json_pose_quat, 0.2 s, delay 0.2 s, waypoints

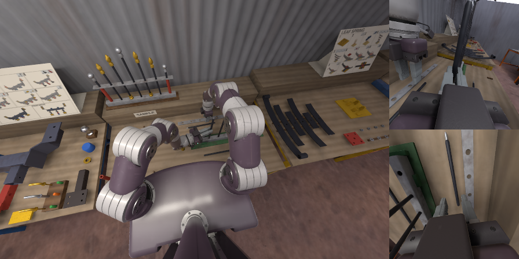R 518 -201 106, -1 0 -100, 100 4 -1, 35. L 380 -186 175, 24 -97 0, -97 -24 -1, 11. Base. Camera 8 -14 906, 47 -9 -88, -19 -98 0
{"right": {"position": [0.518, -0.201, 0.106], "rotation": [0.004, -0.693, -0.721, 0.004], "gripper": 0.035}, "left": {"position": [0.380, -0.186, 0.175], "rotation": [0.436, 0.554, -0.439, 0.557], "gripper": 0.011}, "base": [0.000, 0.000, 0.000]}

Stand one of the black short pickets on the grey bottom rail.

{"right": {"rotation": [0.003, -0.693, -0.721, 0.004]}, "left": {"position": [0.380, -0.186, 0.165], "rotation": [0.433, 0.555, -0.441, 0.556], "gripper": 0.000}}
